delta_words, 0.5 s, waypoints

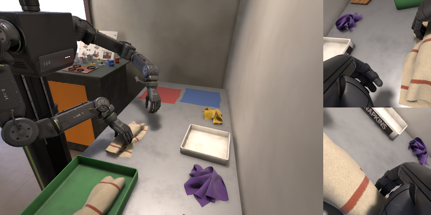R -164 554 688, 1 100 0, 97 -1 -26, 52, tips 15 -1 104, 18 65 105, 3 62 106, -11 58 102, -23 71 92. L -58 471 850, -25 97 7, -48 -19 85, 33, tips 13 -16 104, 18 -62 105, 3 -62 105, -11 -62 102, -23 -64 91. Base. Camera 1383, 1 48 88, 100 -3 0

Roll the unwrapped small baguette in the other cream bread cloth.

R left 1 down 3 tipaway 0 close 15t499521500i500489498m500492498r501497499l500500500 L right 0t500500500m500500500r501500500l500500500 B500500500
